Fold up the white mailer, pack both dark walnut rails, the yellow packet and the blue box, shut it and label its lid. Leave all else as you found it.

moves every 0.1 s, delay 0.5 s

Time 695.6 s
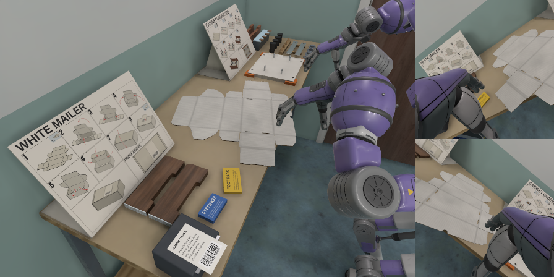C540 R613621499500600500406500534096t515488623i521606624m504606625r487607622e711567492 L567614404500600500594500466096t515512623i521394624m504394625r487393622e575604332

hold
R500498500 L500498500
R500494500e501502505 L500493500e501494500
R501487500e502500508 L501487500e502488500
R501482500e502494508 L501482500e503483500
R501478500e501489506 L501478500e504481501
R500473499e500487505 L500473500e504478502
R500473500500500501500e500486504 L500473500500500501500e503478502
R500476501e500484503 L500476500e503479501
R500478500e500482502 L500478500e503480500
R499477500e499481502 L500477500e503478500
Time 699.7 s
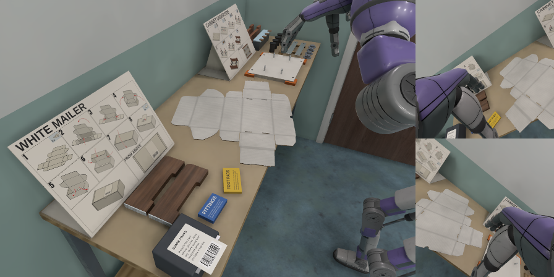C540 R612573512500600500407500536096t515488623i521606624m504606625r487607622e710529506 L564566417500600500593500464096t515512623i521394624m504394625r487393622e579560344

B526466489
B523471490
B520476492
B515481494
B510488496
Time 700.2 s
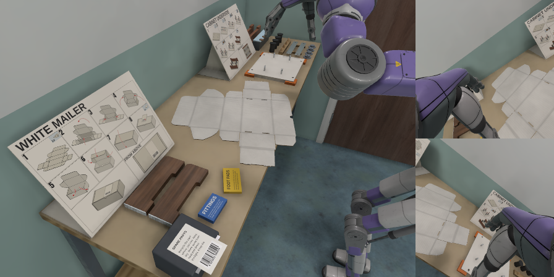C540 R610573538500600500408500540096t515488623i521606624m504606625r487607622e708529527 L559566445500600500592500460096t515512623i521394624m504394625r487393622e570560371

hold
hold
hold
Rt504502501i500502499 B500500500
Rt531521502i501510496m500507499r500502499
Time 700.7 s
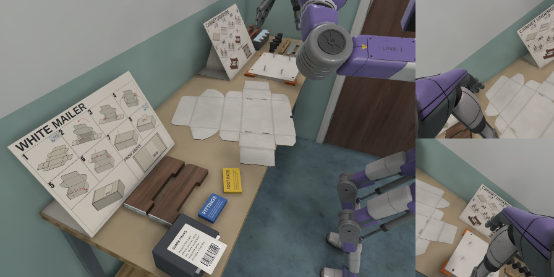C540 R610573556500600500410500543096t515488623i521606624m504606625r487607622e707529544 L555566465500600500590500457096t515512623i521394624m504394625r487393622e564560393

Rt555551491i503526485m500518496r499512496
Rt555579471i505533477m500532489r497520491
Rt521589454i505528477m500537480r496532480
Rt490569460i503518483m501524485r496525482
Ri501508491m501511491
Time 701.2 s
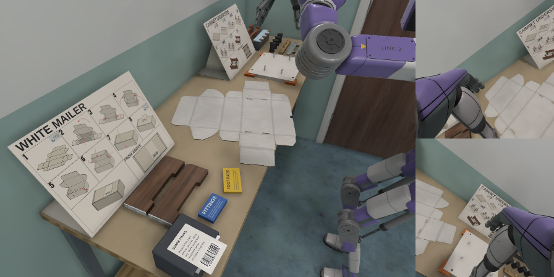C540 R610572556500600500410500543096t518489624i521606624m504606625r487607622e707529545 L555566465500600500590500457096t515512623i521394624m504394625r487393622e564560394

Rt485515492m500506494r499506493
Rt490505499i500501499
R494508499500499500500t494503499i500501499 L498508496500499500500t500495501i500505501m500505500r500505500e500501492
R482524497500497499500t497502499m500501499 L494525490500497499500t500490501i500510501m500511500r500511500e500502475
R471537495499496498500i500501498 L489541483499496499500t500489501i500512501m500512500r500512500e502501463
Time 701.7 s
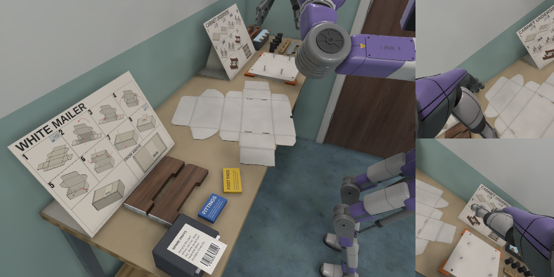C540 R610572557500600500410500543041t573587584i526639602m504647608r484639604e707529546 L555566466500600500590500457096t515512623i521394624m504394625r487393622e564560395

R467543494499495498500 L487547480499495498500t500487500i500512500m500512500r500512500e503505460
R466542494500495499500 L488546480500495498500i500507500m500507500r500506500e504513466
R467544494500495499500t501500500i500501499 L489547481500495498500t500491500i500504500m500503500r500506500
R467543494500495500500i500501499 L489546480500495498500t500498500m500501500r500501500
R467543494500495500500 L488546481500495498500t500497500i500501500m500501500r500504500
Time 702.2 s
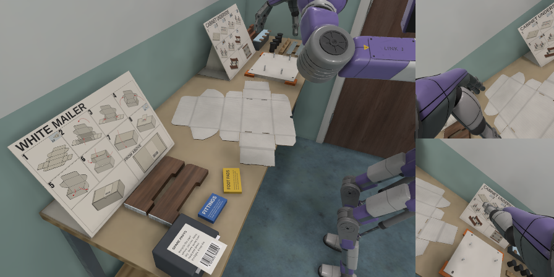C540 R606579556501600500409501540029t556604575i526642599m504653602r482645597e704528546 L554572463500600500591499459088t515505624i521402626m504401625r488401622e564561391

R467544494499495499500i501502498 L488547480500495499500t500486500i500508500m500505500r500503500
R466543494499495499500t499501500i501502497 L489546481500495499500t500499500i500501500m500502500r500501500
R467542494500496500500 L489546481500495498500t500498500i500501500m500502500r500501500
R467544494500495500500i500501499e460532503 L489548480499495498500t500507500m500501500r500501500
R467542494500495499500t496501500i500500499e468543506 L488546480499495499500
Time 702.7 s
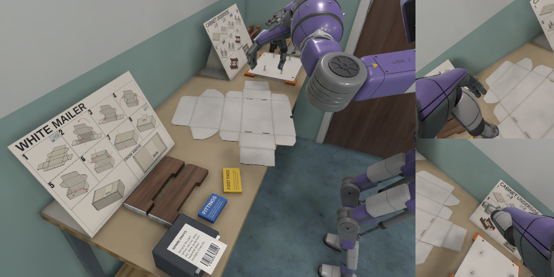C540 R590598553504600499406504533029t557603575i526641600m504653602r482645597e683525548 L549594454503600499594497466067t515493624i521411626m504410625r488411622e566568374

R467544496500495499500i500501499e466547503 L489547480499495499500
R466543495500495500500t501500500i500502497e464539495 L489546481500495499500m500501500e507509491
R466543495500495500500 L488546480500495499500e511515488
R468541495500496499500 L488544481500495499500e511517491
R470537495500496499500i500499500e473545488 L490541483500495499500e509514493
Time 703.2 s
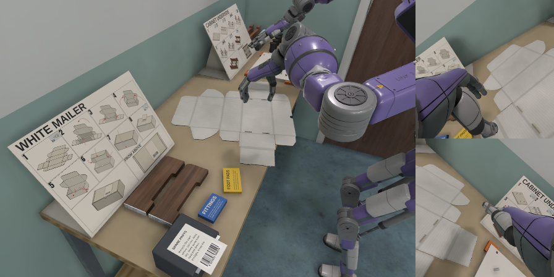C540 R572622549507600499403507524028t556604574i527641600m504653602r483645597e659534548 L542620443507600499597493476061t515490625i521414626m504413625r488414622e571579363

R476532495500496500500i500499500e485550492 L491537484500496499500
R488519499i500499500e496536498 L495524490
R496505501i500505494e500513500 L498508496500499500500
Re500501500
hold
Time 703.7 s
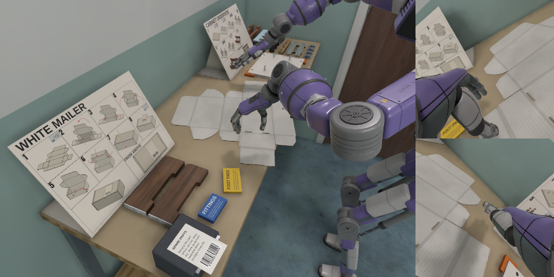C540 R557642547510600499402510517028t556604574i527641600m504653602r482645597e641554545 L537641434509600499598491483063t515492625i521414626m504414625r488414622e576586357

hold
Ri500499500
hold
L500499501
Ri501505494
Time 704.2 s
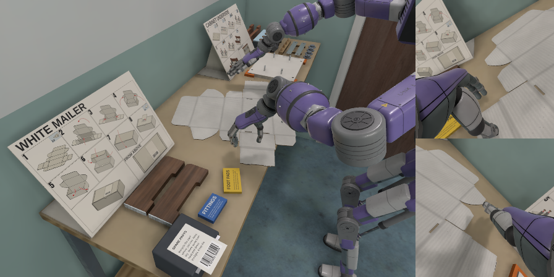C540 R551650546510599499401510513028t556604574i526640601m504653602r482645597e637568543 L535652430510599499599490488063t515492625i521414626m504414625r488414622e578589356

hold
L500500501
hold
hold
R500500501
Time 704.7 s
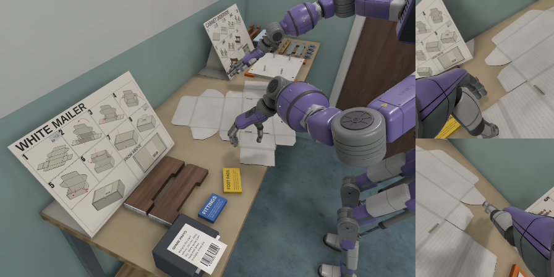C540 R551650546510600499401510513027t556604574i526638604m504653602r482645597e637568543 L535652430510599499599490487063t515492625i521414626m504414625r488414622e578589356

R502498504i500499500
R507495510501501500500i500503496
R513491518503501500500
R519488526504501500500
R525484532504501500500 L500500500
R532482536505502499500i500499500
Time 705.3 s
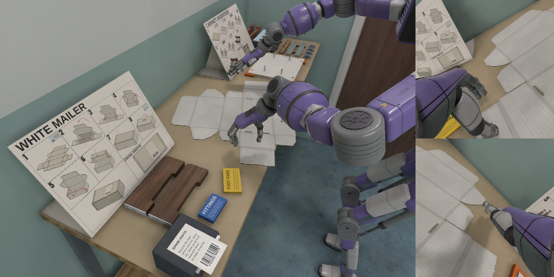C540 R551650546510600499401510513028t556604574i526641601m504653602r482645597e637568543 L535651430510599499599490487063t515492625i521414626m504414625r488414622e578589356

R538478539505503500500i501503496
R543478538505503500500
R549478536504503500500
R553480532504503500500
R556482527503503501500
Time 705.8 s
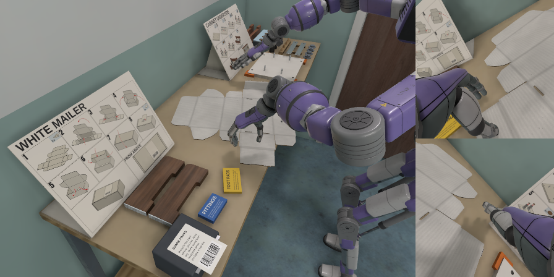C540 R558645556510599504402509515028t556604574i526641600m504653602r483645597e645564548 L535652430510599499599490487063t515492625i521414626m504414625r488414622e578589356

R556484519502503502500i500499500
R555487511501503503500i500503496
R551490502500502505500i500503496
R547493494500502506500
R539495486499501507500
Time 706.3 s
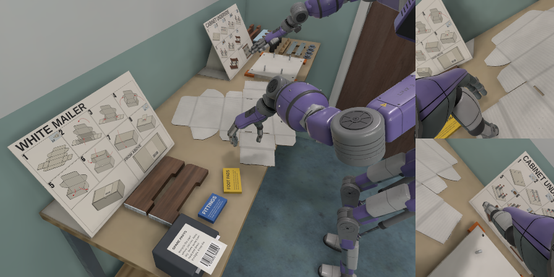C540 R581634576509599512402507521028t556604574i527641600m504653602r483645597e669556556 L535652430510599499599490487063t515492625i521414626m504414625r488414622e578589356

R532497479498501508500
R525497474498500510500e544534479
R517496471498500511500e536537478
R510495468497499511500e529540477
R505493468498499511500e523538477
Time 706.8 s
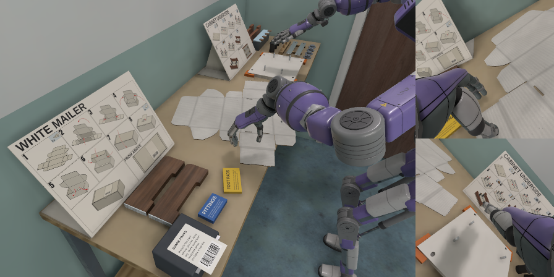C540 R608628580502599514403498525028t556604574i526640601m504653602r483645597e702561555 L535652430510599499599490487063t515492625i521414626m504414625r488414622e578589356

R501491470498499511500e518537477
R499491472498499510500e512533479
R497491476499498510500e508526482
R497492480499499508500e505522485
R497493484499499506500e503518488
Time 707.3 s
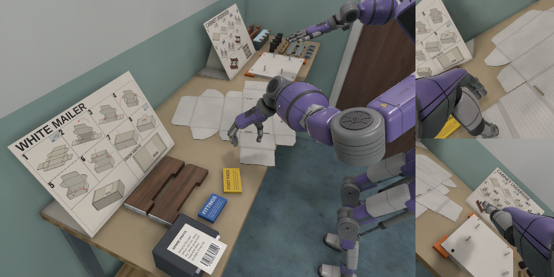C540 R619626567484598511405482526028t556604574i526640601m504653602r483645597e724578545 L535652430510599499599490487063t515492625i521414626m504414625r488414622e578589356

R497494489500499504500e501513492
R499497495500500502500
hold
R500500500
hold
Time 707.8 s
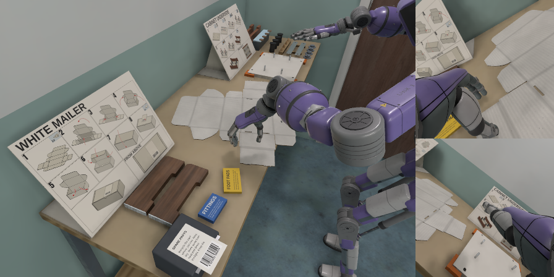C540 R618621554468594509409467524028t556604574i526640601m504653602r483645597e730593535 L535652430510599499599490487063t515492625i521414626m504414625r488414622e578589356

hold
hold
R482508497498498494500
R466514494497496487500
R465513496498497486500e455448549
R479510501499500490500e468458531
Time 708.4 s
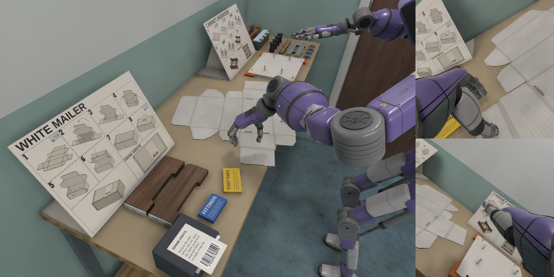C540 R617619550463593508411462524028t556604574i526640601m504653602r483645597e730597533 L535652430510599499599490487063t515492625i521414626m504414625r488414622e578589356

R487507502499500493500e477502510
R487506499499499494500e477531500
R483506496499498494500e473533499
R483508497499498494500e472526499
R475511497498498491500e457534496
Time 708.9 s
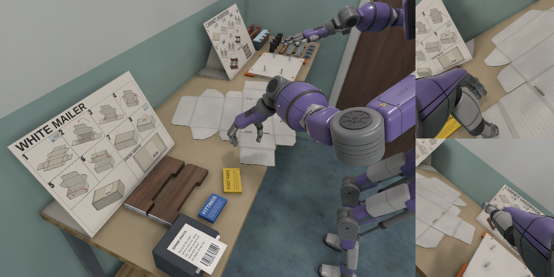C540 R607624548478597504405478522028t556604574i526640601m504653602r483645597e717585547 L534652430510599499599490487063t515492625i521414626m504414625r488414622e578589356

R464516495497497486500e435537494
R454519493497496482500
R451520494497496481500
R453519494497496481500
R453521494497496481500
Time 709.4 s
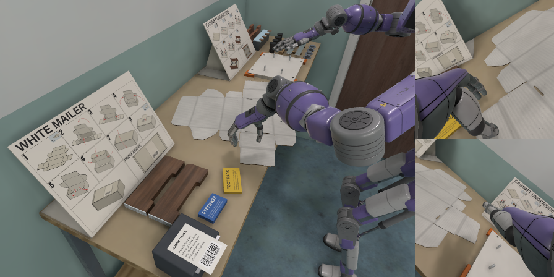C540 R600628548489599502403489521028t556604574i526640601m504653602r483645597e704592549 L535652430510599499599490487063t515492625i521414626m504414625r488414622e578589356

R460527497499498487500
R467538500
R480533502501500500500
R492517503
hold
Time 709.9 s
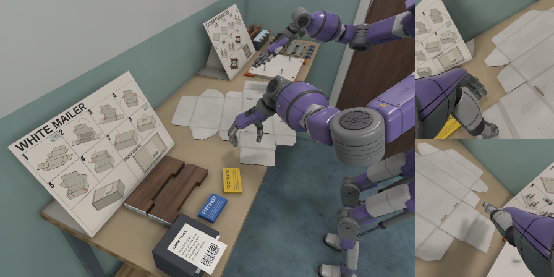C540 R580637545519598496403519514028t556604574i526640601m504653602r483645597e667604544 L535652430510599499599490487063t515492625i521414626m504414625r488414622e577589356

R501501501
hold
R500507500 L500507500
R500517501 L500517500
R500525500 L500525500
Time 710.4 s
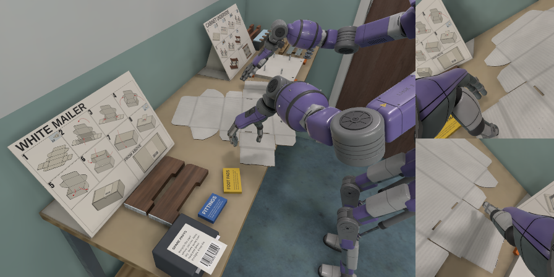C540 R567650544531595496406532511028t556604574i526640601m504653602r483645597e647604536 L535652430510599499599490487063t515492625i521414626m504414625r488414622e577589356

R500525500 L500525499
R500519499 L501518499
R500508500 L500508500
L500503500
hold
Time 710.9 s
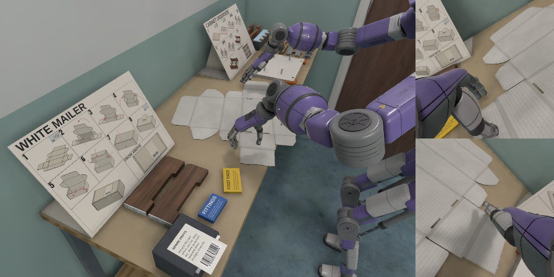C540 R567654544531595496406531512028t556604574i526640601m504653602r483645597e648605535 L535655430510599499599489487063t515492625i521414626m504414625r488414622e578590357

hold
R509502496499502498500 L501503499500502499500
R520502490499505498500 L502502499500505499500m500499500
R529502487500507499500m501498502 L504502498500507499500
R531501485500507499500i501503496m501497504 L505502498500507499500i501500500
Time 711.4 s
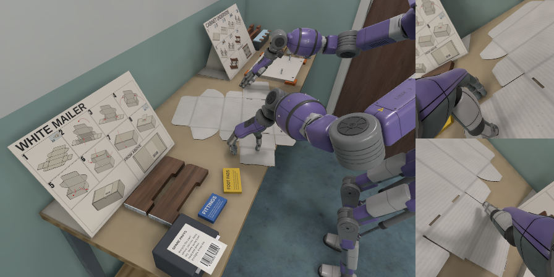C540 R567661544529596496405529512028t556604574i526640601m504654601r483645597e649608534 L535661430510600499599490487062t515492625i521415625m504415625r488414622e579593357

R531501485499507498500i501503495m501496504 L505502498499507499500
R531501485499507498500i501503495m501496504 L504502498499508499500
R531501485499507498500i500503496m500496504 L504502498500508499500i500502500
R531501485499507498500m500496505 L505502497500507499500i500503500
R531501485499508498500i500503496e527500505 L505502497500507499500i500503500
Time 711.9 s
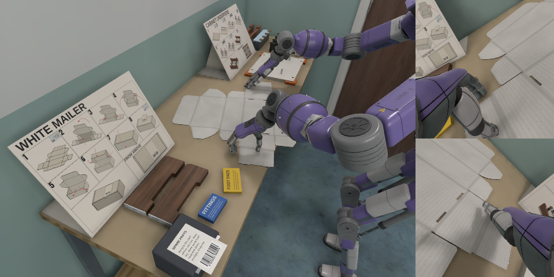C540 R574661540528596494406529519029t556604574i526641600m504655599r483645597e656611535 L535661430509600499598491481064t515492625i520413625m504414625r488414622e579593356

R532501485500508498500 L505502497499508499500i500503500m500501501
R531501485500507498500m500495506 L505502498499508499500m500502501
R531501485499507498500 L505502497500507499500
R531501485499507498500m499495506 L505502497500507498500
R532501485499507498500 L504502497500507498500i500499500m501503500
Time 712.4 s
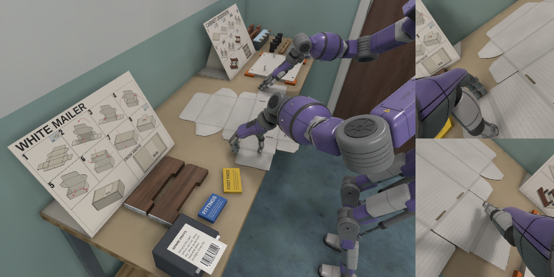C540 R589661533527596490409529530029t556604574i527642600m505655600r483645597e671614538 L537661428509600497595491469064t515492625i521414625m504413625r488414622e580591353

R523501489499506498500 L503502498499505499500
R511501495m499496505
Rm499496504
Rm499497503 Lm500502500
Rm499496504
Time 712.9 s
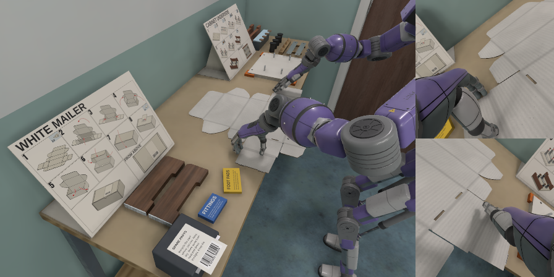C540 R605661525526596487414529541029t556604574i527642599m505654601r483645597e685614539 L539661427509600496590491457063t515492625i521416625m504413626r488414622e582590350

R502490500m499495505 L497489501501500498500
R502474500499500499500 L492472504501499496500
R497475492500497504500m499498502 L488468506503495493500e492485503
R491493479501492509500m500503497 L489480505506491488500m500499500
R487508470502489512500 L488489503508489485500
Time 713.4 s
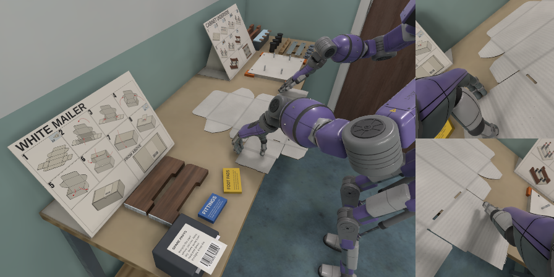C540 R609660523526596486415529544029t556604574i527642599m505654601r483645597e690614539 L539661427508600495588490454062t515492625i521415625m504415625r488414622e582589350

R486512469502489513500m501503497 L488491503508489485500
R487512470502489514500 L489492503508489485500
R487513469501488515500 L489492504508489484500
R488512469501488515500 L489492503508489484500
R488512470502488514500 L489492503508489485500
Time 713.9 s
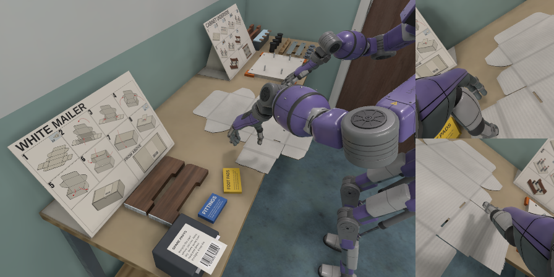C540 R606654518519597488410522538028t556604574i527642599m504651604r483645597e689613540 L535651429521598503590482461062t515492625i521415625m504416625r488414622e579585351

R487513469502489515500 L489493503508489485500
R487513469502489515500 L489493503508489485500
R487513471502489514500 L490494503507489485500
R487513470502488514500 L490493503507488484500
R487514470501488514500 L490493503508489484500
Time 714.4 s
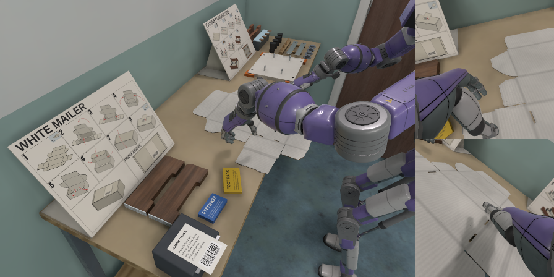C540 R599660502497600493402498519029t556604574i527642599m505653602r483645597e693619533 L530646432545587523588461474062t515492625i521415625m504415625r488414622e577585355

R487513470501488515500 L490493503508489485500
R487513471502489515500 L491494503508489485500
R487513472502489514500 L491494503508489485500
R491514479501492510500 L491494503508488484500
R496514490500496505500 L491494503507488484500
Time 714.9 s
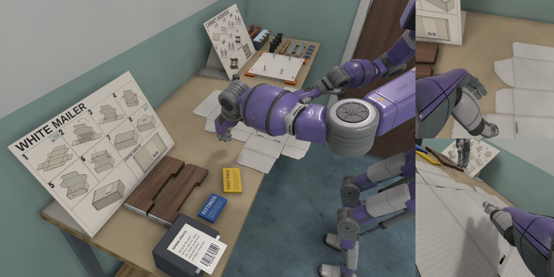C540 R592666488475597494403475501029t556604574i527642599m505653602r483645597e695626525 L526643434558570541580442484062t515492625i521415625m504415625r488414622e574586360

R499515498 L492494503507489485500
R500514500 L492494504508489485500
R498510501502500504500 L492494504508489485500
R496506502505500510500 L491494503508489485500
R496504502507500514500 L492493504508489485500
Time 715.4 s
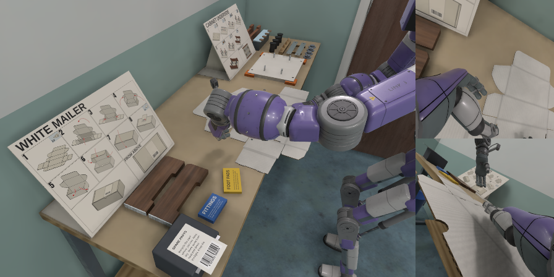C540 R585673474454588490414453481029t556604574i527642599m505653602r483645597e694632516 L521638436564542564562422489062t515492625i521415625m504415625r488414622e572589367

R496503503508500514500 L493494504508489485500
R496502503508501515500 L495505505506487486500
R495502503508501515500 L498520507504486487500
R495502502508500515500 L500531508502486488500
R495502503508500515500 L500532508502486489500
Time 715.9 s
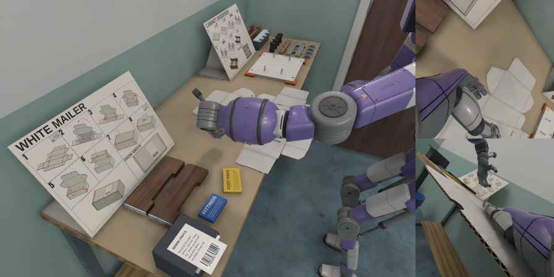C540 R583678474446584493419446479029t556604574i527642599m505653602r483645597e696634510 L516633439557515580542410488062t515492625i521415625m504415625r488414622e571590374

R496501502505501511500 L500523506502489493500
R498501501t499500500 L500511502
R499500501501500501500
L500500500499500500500
hold
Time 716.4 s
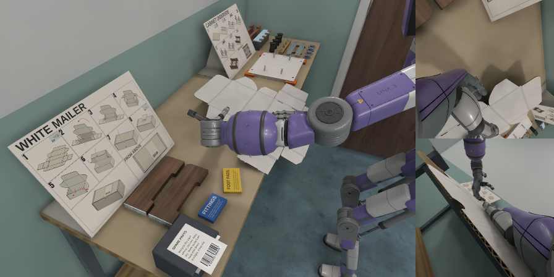C540 R580678476428570503433432471029t556604574i527642599m505653602r483645597e701639491 L514638442541498591524404487062t515492625i521415625m504415625r488414622e572596378

Rt499500500
hold
Rt501500500 L503500508500502500500e498496502
Rt502500500 L508500518499504501500e498498503
L512499526498505501500e499500506
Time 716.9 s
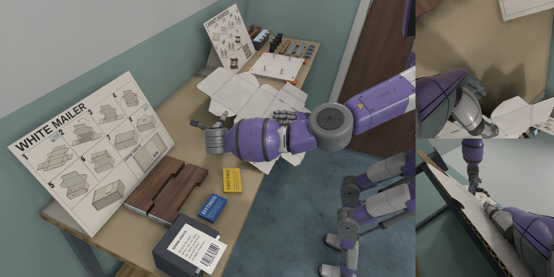C540 R579678476422562506439427468029t555604574i527642599m505653602r483645597e700640485 L514644444531494595519403488062t515492625i521415625m504415625r488414622e574600378

L513499527498506501500e500501507
Rt501500500 L513499527498506501500e498500510
L513501527498506501500e498500511
Rt499500500 L513499527498506501500
Rt497501500 L513500527498506501500
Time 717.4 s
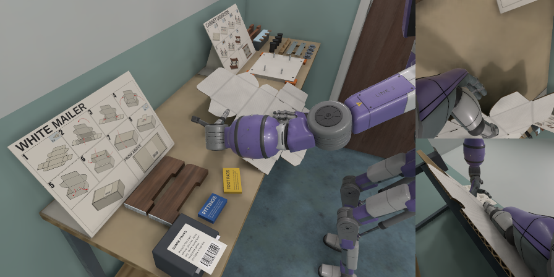C540 R579678476422562506439427468029t556604574i527642599m505653602r483645597e700640485 L516644448535496594519403488062t515492625i521415625m504415625r488414622e573599378

R502499500498500495500 L510499518500504504500
R505498500496501488500t496501500 L508499507503502507500
R507498500495501483500t501499500i500503496 L507500497505500510500
R508498499494501482500 L506499496506499511500
R509499500494500481500e489486555 L506499497506500511500
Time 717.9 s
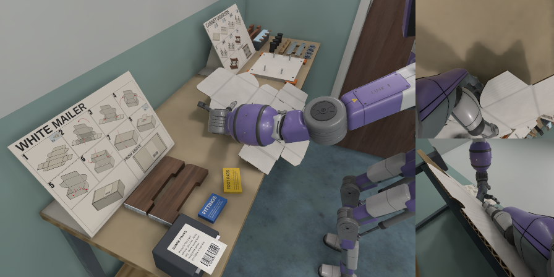C540 R579678476422562507439427468029t557603574i527642599m505653602r483645597e700640485 L523644462544499590520403490062t515492625i521415625m504415625r488414622e573599384

R509499501494500482500t501500500i500499500e484484552 L505499497506500510500
R509500502494501481500i500500499 L506499497506500510500
R509502502494501480500i500500499r499500501 L506499497506500511500
R508504502495501483500i499496503r499499502 L507497496506501512500
R506506503497501486500i499496503m498497504 L509496495507502512500i499503501
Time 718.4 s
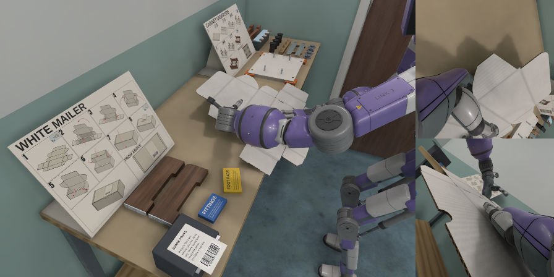C540 R583678476439579502423442474029t555604574i526643598m505654602r483645597e700637499 L527644464546501589534407483063t515492625i521414625m504415625r488414622e575602378

R504507503498501490500i499499500m498495506r498496505 L512493493508504513500i499504501
R503509503i499496503 L514491492510506515500i499506501m499502500
Ri499498500m497494507r498495506 L516490491510507516500i500506500
Ri499496503m497493508r497494507 L516492491509507516500i500506500m499503500
Ri499497501m497492509r497493508 L517493491509507516500i500506500
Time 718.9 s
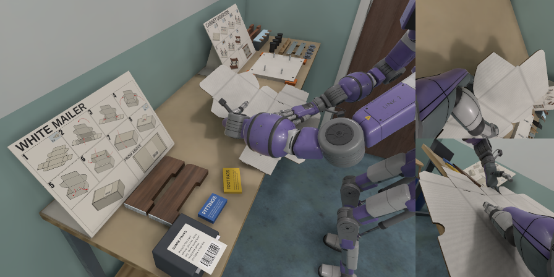C540 R587677475461592494411461478032t555604574i527644596m506658597r483649593e692630520 L530643463547501588549417474065t515492625i521412625m504413625r488414622e580605370

Ri499499499m497492509r497493508 L516495491509507515500i500506500m500503500e511506490
Ri500501497m497492509r498492509 L517496491509508515500i500506499
Ri500499501m497492509r498492509 L517497490508508516500m501503499
Ri500501500r498492509 L518499490507509517500m501503499
Ri500502500m497491509r498492508 L517500490506509516500
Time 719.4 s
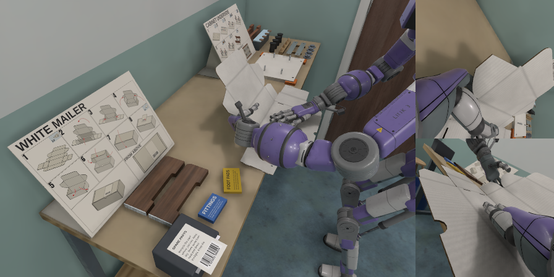C540 R588677476466594492409465479032t555604574i527645595m505657597r483648593e691629522 L537640459555501584566437458064t515492625i521413626m503413626r488414622e586609363

Ri500500501m497491509 L517503491505508516500i500502500
Ri500498504m497491509r498493507 L517505491505507517500
Rm497491510 L518507490505507517500
Rm497491510 L519508490506506517500i500501501
Ri500499501 L520510490504506517500i500500501
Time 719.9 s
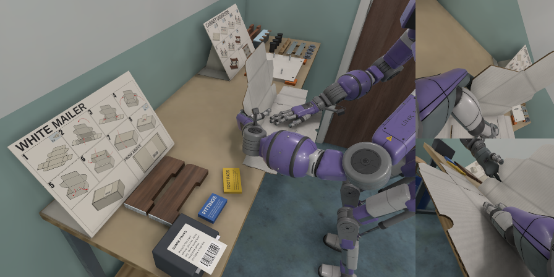C540 R588677476466594493409465479030t555604574i527644594m505655600r482645597e691629522 L546638453564507576573465441062t515492625i521416625m504415625r488414622e592613358

Ri501500500m497491509 L521514490501505518500
Ri501500500r499495505 L523521490499503518500i500499500m499502500e516502486
Ri500499500 L526530489499501518500i500498500e521503485
L521525491499500513500e518504489
L510513496m500500501r499503500
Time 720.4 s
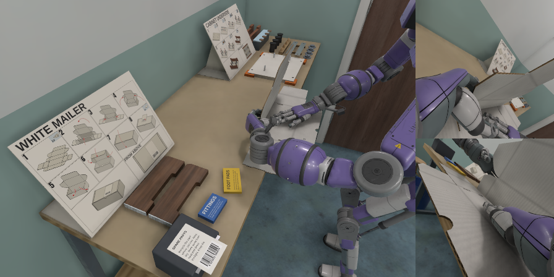C540 R588677476466594493409465479030t555604574i527644596m504654602r482644598e691629522 L556641448569522569571497430062t515492625i521417625m505415625r488413622e598616355

Ri500499502 Lr498506500
Ri500499501r499496505 L502506500r498508500
Ri500499502 Lr497509500
Ri500500501r499496504 Li500499500m499502500r497505501
Ri499499502r499495505 Lt500496500i500501500r498502501
